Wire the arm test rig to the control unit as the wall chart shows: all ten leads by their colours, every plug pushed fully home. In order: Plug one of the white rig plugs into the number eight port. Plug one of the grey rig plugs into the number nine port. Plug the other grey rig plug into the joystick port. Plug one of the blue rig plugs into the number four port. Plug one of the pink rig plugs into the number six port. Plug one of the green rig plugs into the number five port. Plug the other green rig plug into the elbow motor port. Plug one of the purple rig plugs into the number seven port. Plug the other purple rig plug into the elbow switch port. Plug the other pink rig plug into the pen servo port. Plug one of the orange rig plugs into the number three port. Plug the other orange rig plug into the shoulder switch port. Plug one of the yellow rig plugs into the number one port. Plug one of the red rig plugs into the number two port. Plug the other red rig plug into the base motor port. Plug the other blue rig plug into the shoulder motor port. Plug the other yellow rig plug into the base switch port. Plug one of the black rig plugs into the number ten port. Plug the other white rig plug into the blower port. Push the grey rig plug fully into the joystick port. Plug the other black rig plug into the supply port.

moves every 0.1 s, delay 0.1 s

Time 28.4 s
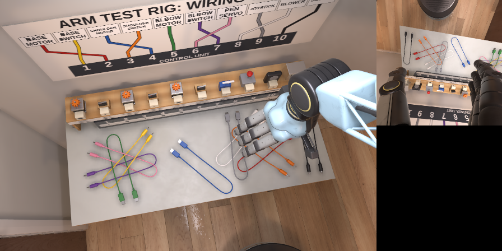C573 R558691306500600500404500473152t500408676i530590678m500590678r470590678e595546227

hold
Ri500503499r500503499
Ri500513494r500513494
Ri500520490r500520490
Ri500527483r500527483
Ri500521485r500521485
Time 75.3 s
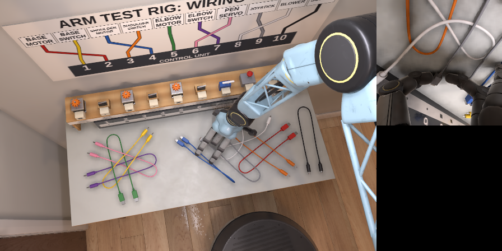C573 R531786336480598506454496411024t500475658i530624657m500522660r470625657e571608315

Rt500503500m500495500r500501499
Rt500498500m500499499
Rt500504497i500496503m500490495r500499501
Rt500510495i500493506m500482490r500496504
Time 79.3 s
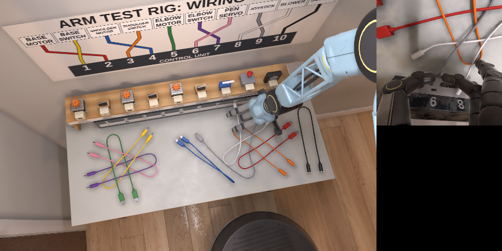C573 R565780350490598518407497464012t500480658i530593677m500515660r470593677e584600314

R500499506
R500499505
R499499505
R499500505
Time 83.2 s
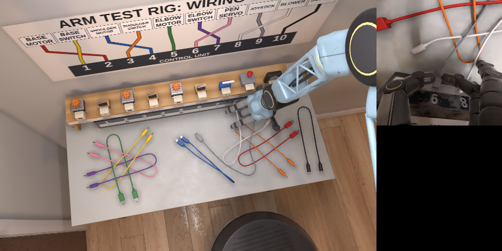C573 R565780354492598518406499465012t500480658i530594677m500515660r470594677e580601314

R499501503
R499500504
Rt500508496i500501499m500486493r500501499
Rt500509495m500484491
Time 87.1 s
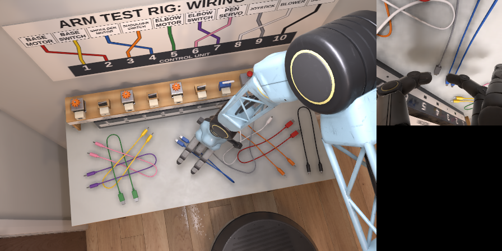C573 R516775324481598508446496416030t500472658i530624658m500526660r470625657e554596303

hold
hold
R498509501t500501500m500499500
R496517501t500502499i500498501m500496498
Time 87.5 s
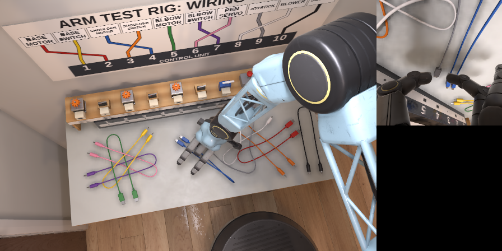C573 R516776324480598508446496416030t500472658i530625657m500526660r470625657e554597304

R496519501t500501500i500499500m500499500
R497516501t500502500m500497499
R499512501t500506498i500498502m500490496r500497503
R500509500t500502501i500501500m500499501r500500499
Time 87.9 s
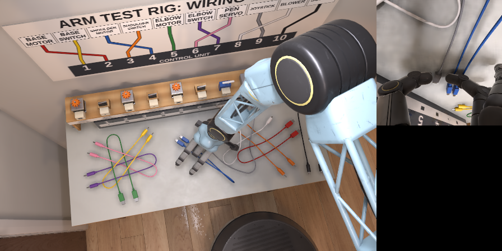C573 R515784325480598508446496416027t500473657i530623657m500523659r470625657e551604306

R501506500t500503499i500500501m500496499r500499500
Rt500499501i500502499m500504502r500502498
hold
Rt500500501m500500502
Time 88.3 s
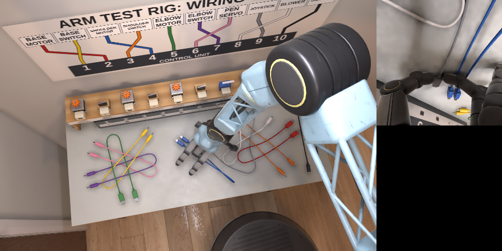C573 R515787325480598508446496416018t500477657i530625657m500519658r470623658e550606306

Rt500504501m500496501
Rt500505501
Ri500501499m500495500
Rt500504500m500495500
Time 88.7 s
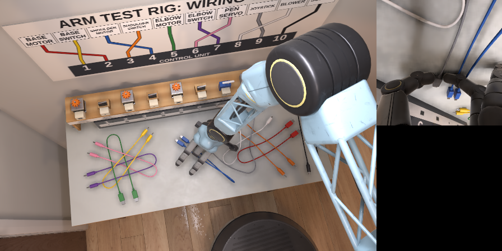C573 R515786325480598508446496416015t500480657i530624658m500518660r470625657e550606306

Rt500501499m500496498r500499501
Rt500507496i500498502m500487493r500494505
Rt500512493i500494505m500479487r500493506
Rt500513493i500491507m500478486r500492506
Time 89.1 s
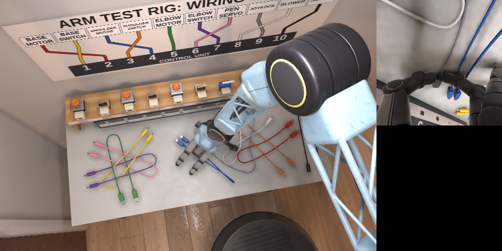C573 R515787325480598508446496416011t500481657i530623659m500515660r470623658e550606306

Rt500514493i500491507m500477486r500492506
R500500500t500514492i500491506r500492506
R501498501i500492506r500492505
R500494501t500515492m500476485r500492505
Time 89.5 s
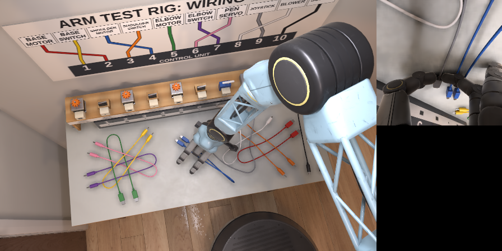C573 R515786324480598507446495416010t500482658i530616665m500515661r470613666e551606307

R500487501i500495503r500492505
R500483500r500492505
R500487499t500511493i500500499m500481488r500492504
Rt500508496i500502499m500486492r500491504
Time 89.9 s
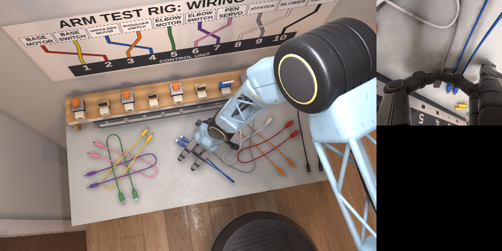C573 R515781325480598507446495416010t500482658i530604673m500515661r470603672e552602305

Rt500506496m500488493
Ri500505497r500496502
R500498500
R502486501500502500500
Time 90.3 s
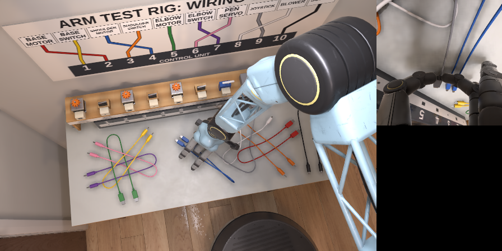C573 R515780325480598508446496416010t500482658i530606672m500515661r470595676e552600305

R504473501500503500500
R507459501500504500500
R509452501500505500500
R512449502500506500500t500507496m500486492r500501500
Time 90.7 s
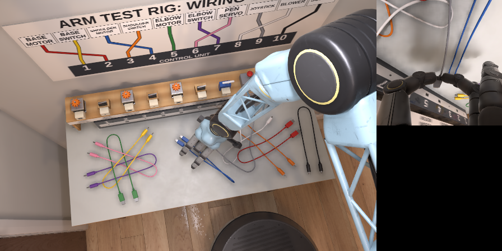C573 R516769325480598509442496418010t500482658i530607671m500515661r470594677e555591301

R518451503500508499500t500509495m500484491
R530459503499511499500t500510494m500482489
R542470504499513500500t500512493m500480487
R551484505500515500500t500513493m500478486
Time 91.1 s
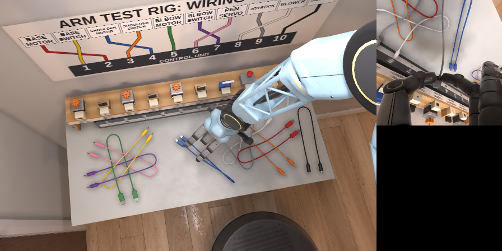C573 R525748326482598512433496426010t500482658i530607671m500515661r470595677e566572292

R556494506500516500500t500514491m500476484
R554500508500516500500
R551504513500516499500
R537508522500515499500
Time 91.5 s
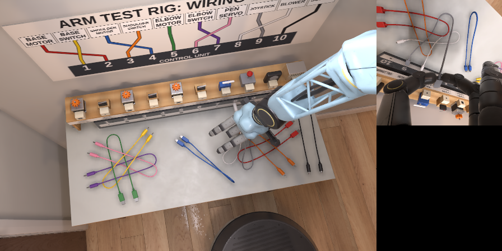C573 R548744329485598516417496444010t500482658i530607671m500515661r470595677e578566292

R521511530500514499500
R509512531500511499500
R503511528500507500500
R501509521500504500500
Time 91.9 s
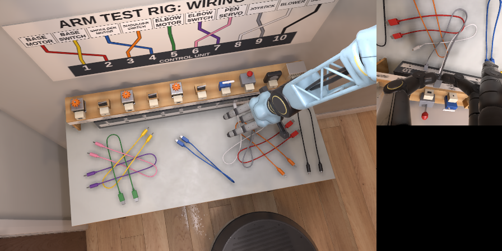C573 R559749340489598518407496462010t500482658i530607671m500515661r470595677e583571296

R499507516t500513493m500478486r500499500
R498504509t500511493m500480487
Rt500508495i500499500m500485491r500498501
Rt500507496m500487493r500499500
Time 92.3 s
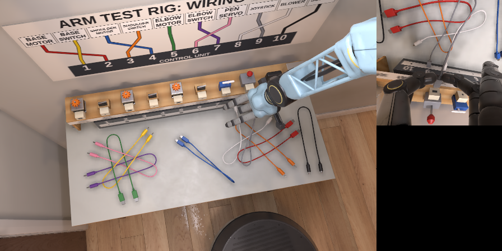C573 R559752347489598518406496466010t500482658i530607671m500515661r470594677e583575300

hold
Ri500496502r500501499
R499499502i500494503
R499499504500501499500
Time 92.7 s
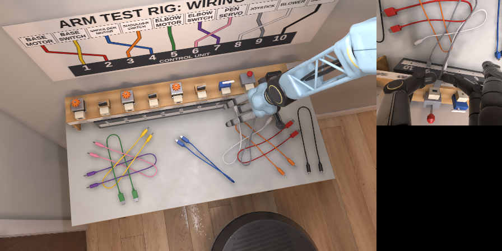C573 R559752347489598518406496466010t500482658i530605672m500515661r470593677e583575300

R499499505i500495502
R499499505499502500500
R499498505i500496502
R500499505500501500500
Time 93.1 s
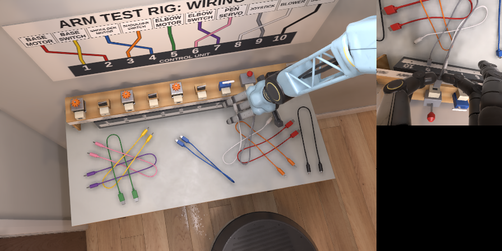C573 R558751349490598518406497467010t500482658i530598675m500515661r470594676e582575300

R498500504
R498502503
R499502503
R500502504
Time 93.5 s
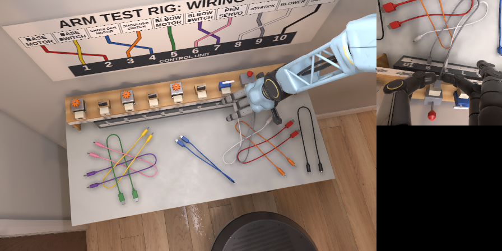C573 R558751351491598518405497468010t500482658i530596676m500515661r470594676e582576301

R499501504
R499500505i500499500m500486492r500501500
R499499505500500500500t500509495m500484490
Rt500510495m500482489
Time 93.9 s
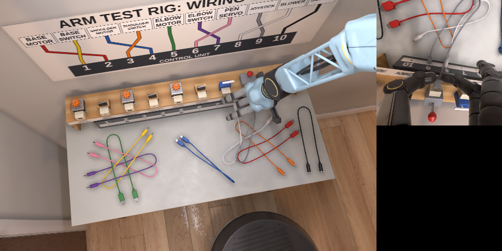C573 R558752352491598518405497468010t500482658i530595676m500515661r470594676e582577301

Rt500511494m500480487
Rt500513493m500478486
Rt500514492m500476484
R499499501
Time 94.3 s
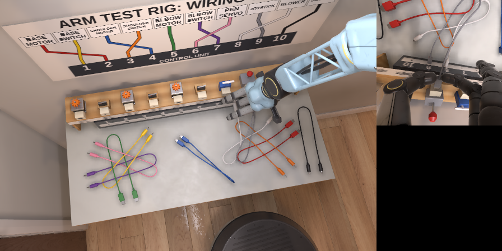C573 R558752352491598518405497468009t500482658i530594676m500515661r470595676e582577301

R500499496
R501500491500499500500
R503500487501498500500t500511493i500499500m500480487r500498501
R503500489t500508495i500497501m500485491r500496501
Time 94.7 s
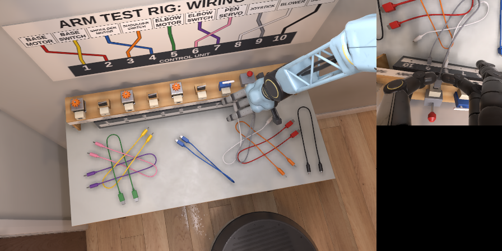C573 R558752350491598518405497468009t500482658i530594676m500515661r470595676e582576301

Rt500506497i500498501m500488493r500498501
R500500498i500500501
Ri500501500r500502499
hold
